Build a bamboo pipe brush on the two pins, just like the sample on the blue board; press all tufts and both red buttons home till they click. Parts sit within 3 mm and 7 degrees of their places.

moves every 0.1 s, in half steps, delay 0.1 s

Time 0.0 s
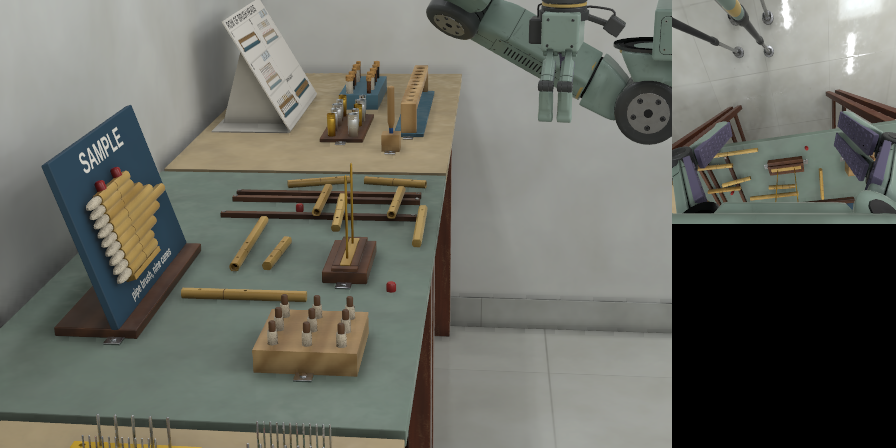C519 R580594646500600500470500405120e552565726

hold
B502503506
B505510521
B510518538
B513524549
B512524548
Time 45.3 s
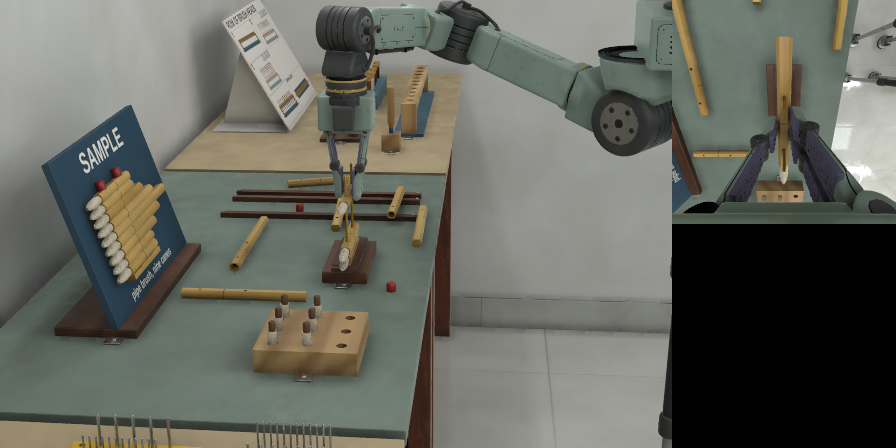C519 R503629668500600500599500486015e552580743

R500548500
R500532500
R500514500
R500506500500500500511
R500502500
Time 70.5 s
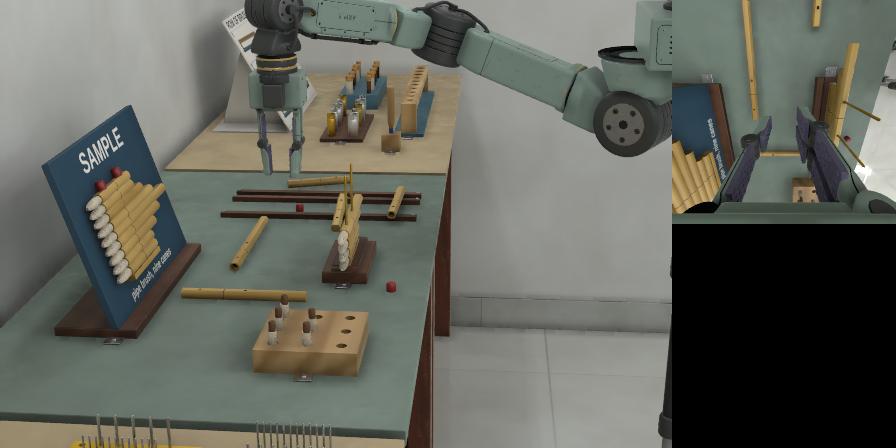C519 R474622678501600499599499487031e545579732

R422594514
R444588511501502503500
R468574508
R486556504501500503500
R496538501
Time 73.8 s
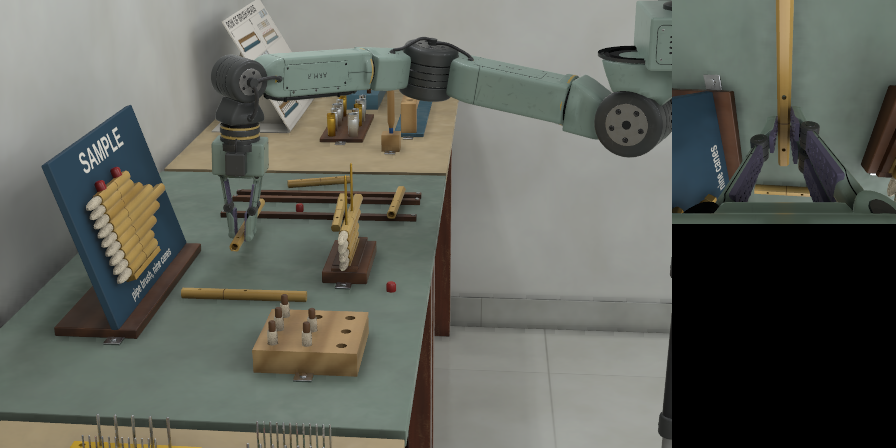C519 R459644680495600500599505491015e539592727

R526416420512450546500
R531426411515448549500
R536436398523448552500
R537444394527450551500e507460485
R538454391532452551500e489488471
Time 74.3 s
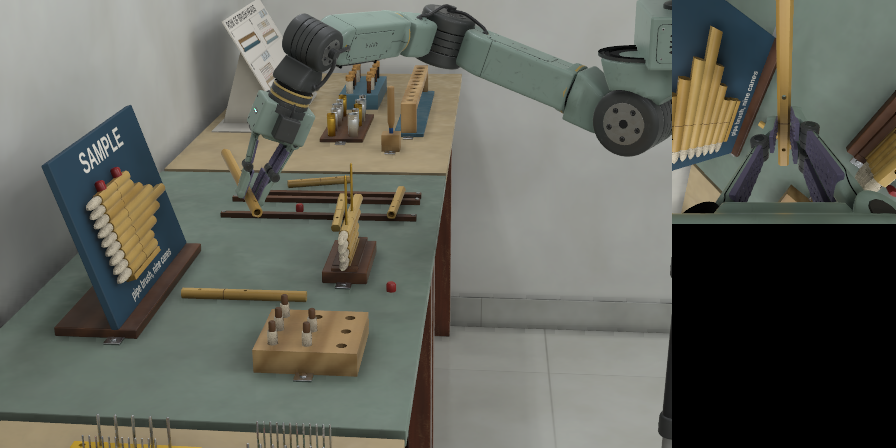C519 R466623659454589502583542536015e545578732

R538462391536456550500e474510458
R540468387542458552500e468506437
R540472385544464552500e468498420
R543478384548468552500e473480396
R543486384553472551500
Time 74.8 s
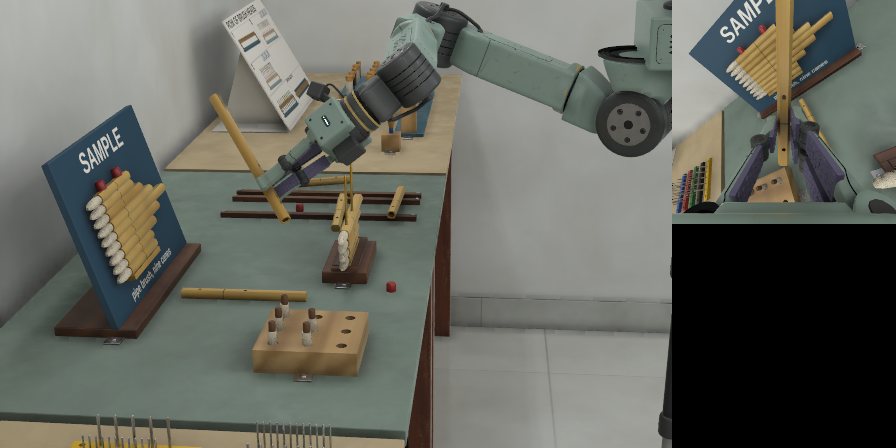C519 R477613629418557502536550579015e539576717

R545494384554478552500
R543504388553484551500
R539520395548490545500
R538536403542494537500e511512354
R529550432528496524500e511520390
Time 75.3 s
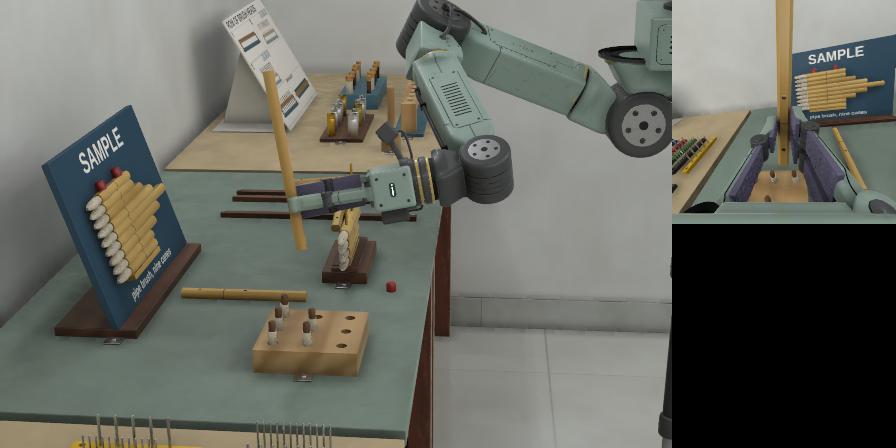C519 R488613599401513502504513599015e537571680

R518554459515498513500e506528432
R505550485e498532468
R502540494
R500528500
R500520500
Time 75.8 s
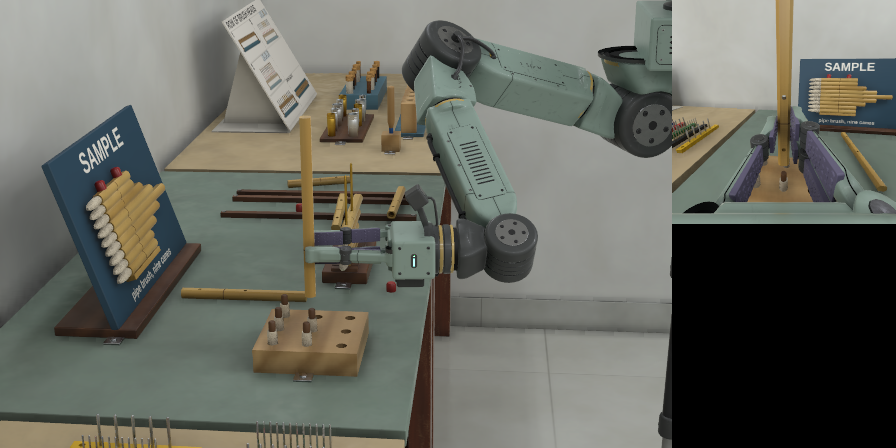C519 R492625588400500502502500600015e538578662

R499516502
R500514500
R500512500
R500512500
hold
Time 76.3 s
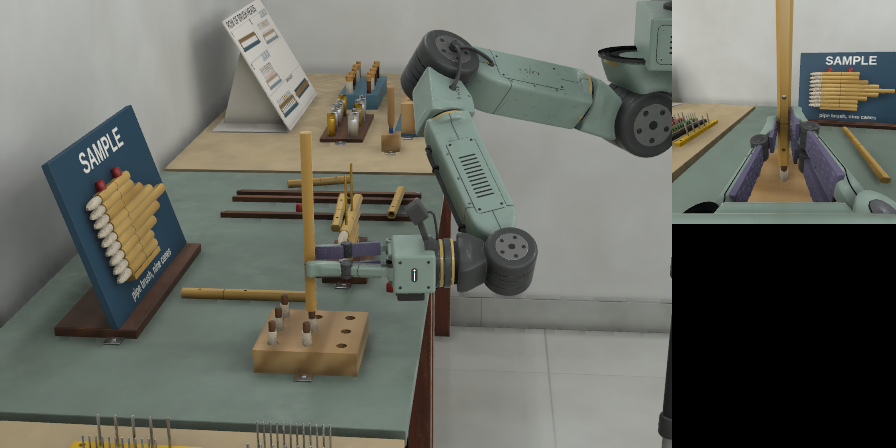C519 R492630588400500502502500600015e537581661

R500504500
hold
hold
R500508500
R500514500
R500514500
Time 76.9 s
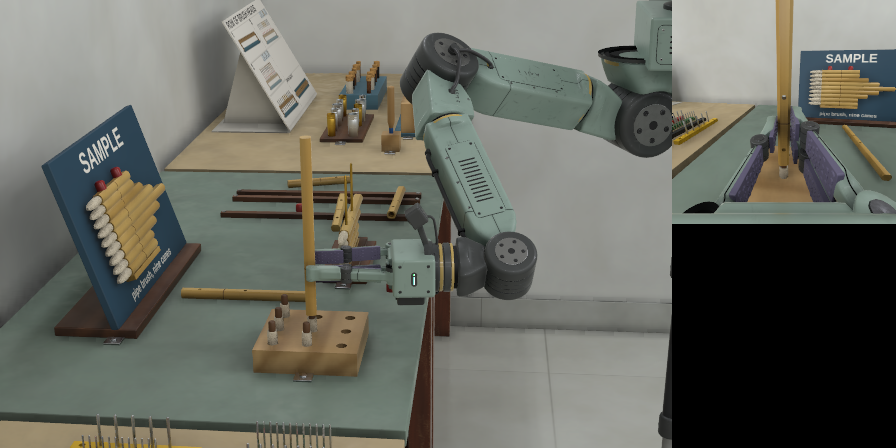C519 R492631588400500502502500600015e537582661

R500510500
hold
hold
R500494500
R500478500
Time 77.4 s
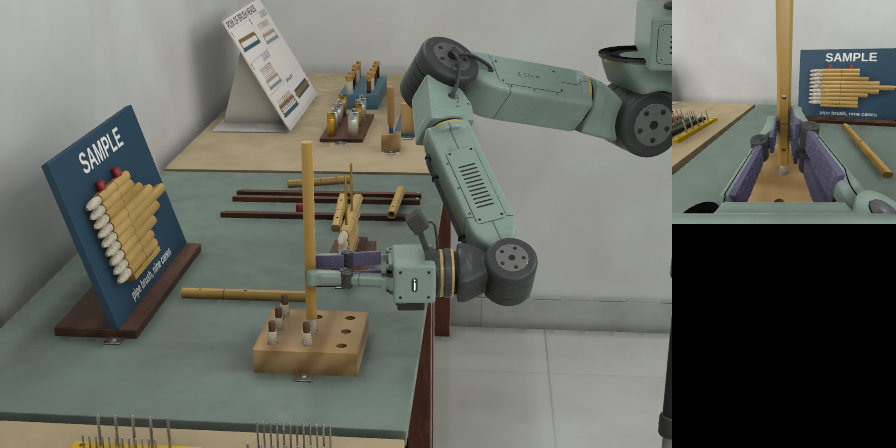C519 R492633588400499502502500600015e537583661

R500450500
R499430502499500497500
R500414513487500487500e509440543
R502400526472502476500e508434570
R505402548456506462500e505446599
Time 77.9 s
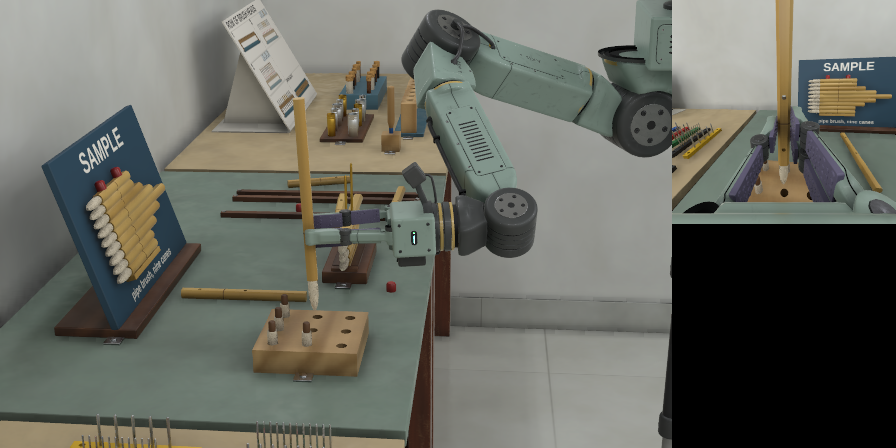C519 R493616590400507501502506600015e538574667

R508416566446512453500e497474617
R507432580444518448500e484520619
R508446591444524446500e482544610
R508458602445530444500e498528602
R510466604449536445500e506518590
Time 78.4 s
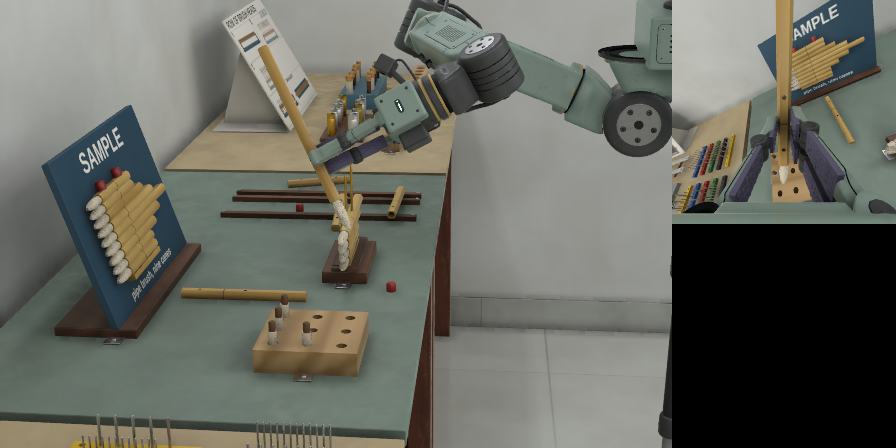C519 R495597610414551501529547584015e537571696

R512476605454540447500e506524576
R510486609459546444500e520504578
R512496611464550444500e530488575
R514500610468552443500e537480573
R516512611473556442500e538484570
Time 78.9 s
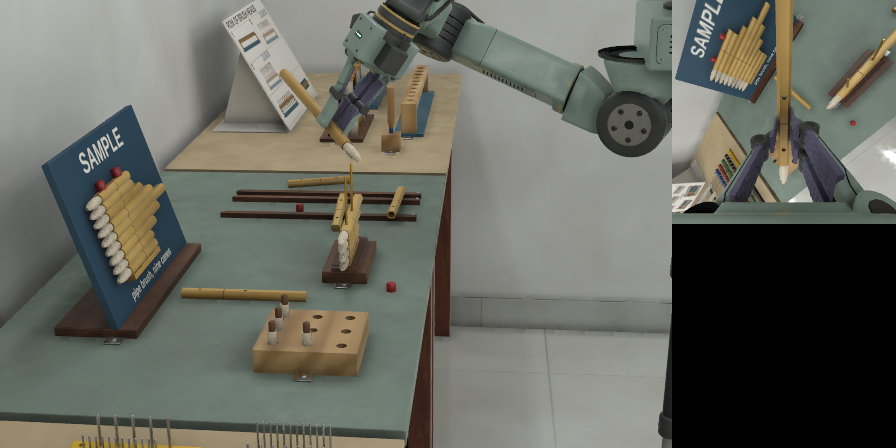C519 R499591638449586501578546542015e541573718

R513524607479558442500e537488561
R513538601486556447500e534492551
R511552594491552451500e530498548
R508562566497536465500
R505566542501520479500e512514527
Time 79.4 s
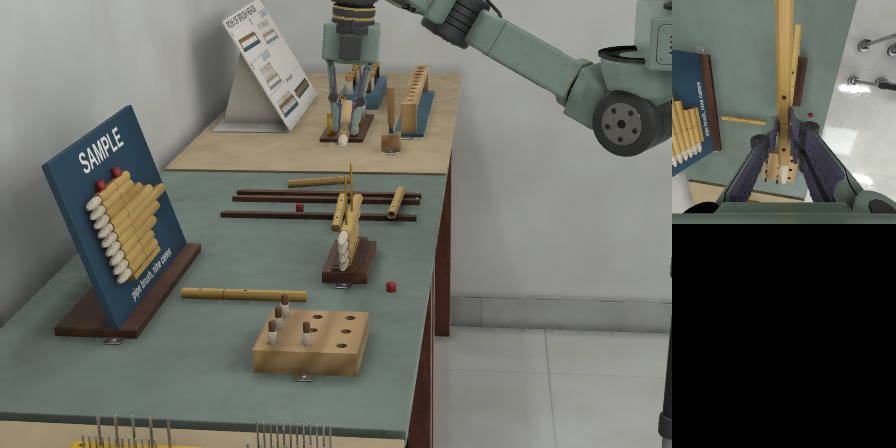C519 R502600664494600499600506492015e551571735

R503558518501508492500e513500517
R500540506e511496512
R502528501
R500522500
R500518500
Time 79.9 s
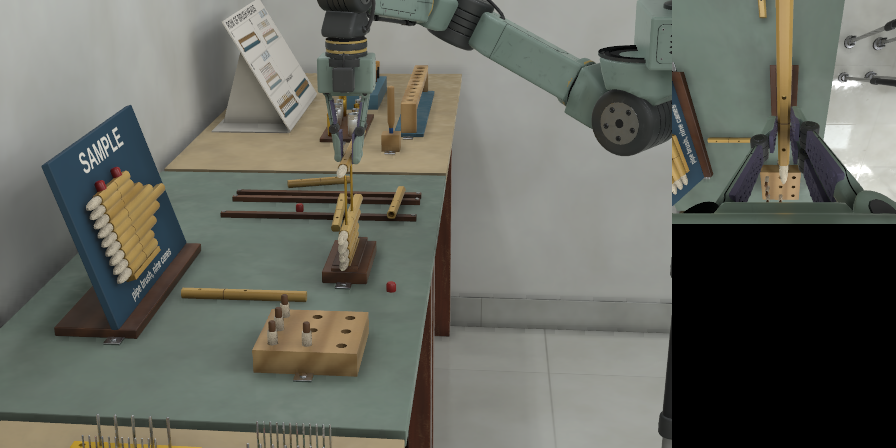C519 R503612668500600500599500487015e553572740

R500512500
R500510500
R500510500
hold
R500502500
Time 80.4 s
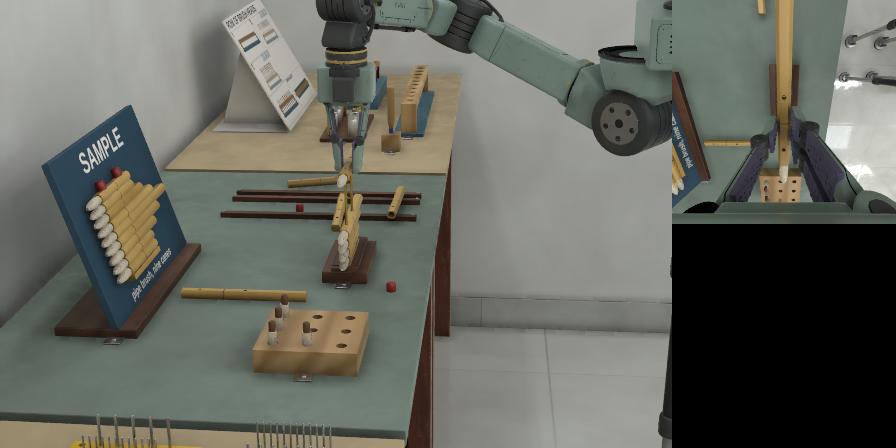C519 R503616668500600500599500486015e553574740

hold
hold
R500526500
R500554500
R500576500
R500574500
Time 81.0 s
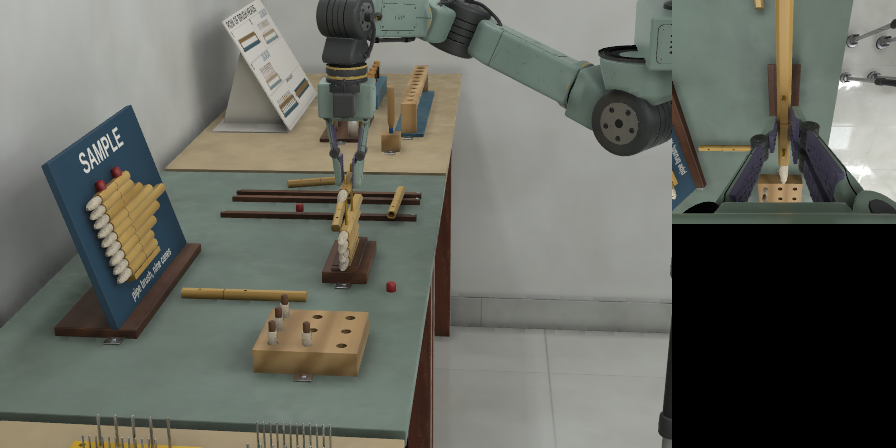C519 R503623668500600500599500487015e553576741

R500556500
R500534500
R500516500
R500506500500500500511
hold
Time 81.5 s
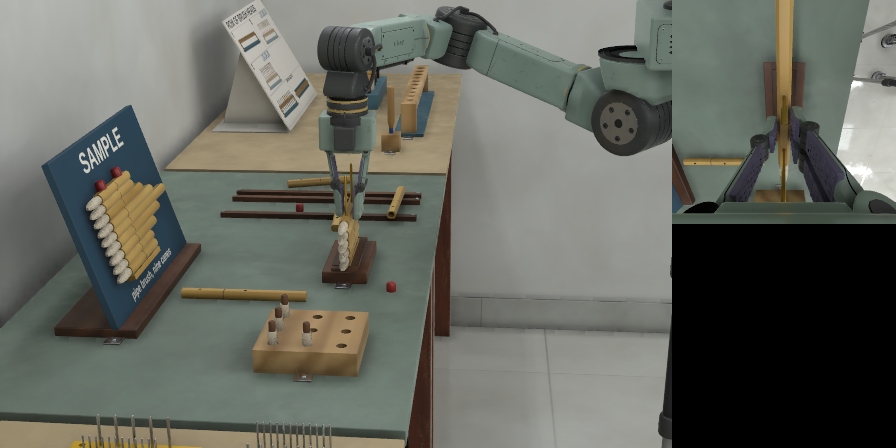C519 R503634668500600500599500486015e552582743

R500500500
hold
hold
hold
R500480500500500500506e499498497
R500456500
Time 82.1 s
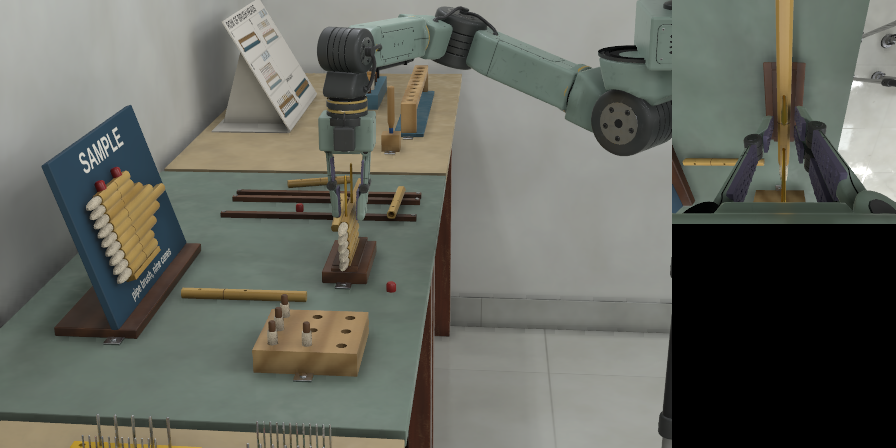C519 R503634668500600500599500486026e552582743

R500430500
R500412500500494500500
R493404496500466500500
R484408491502434501500
R476422484502410501500e474492458
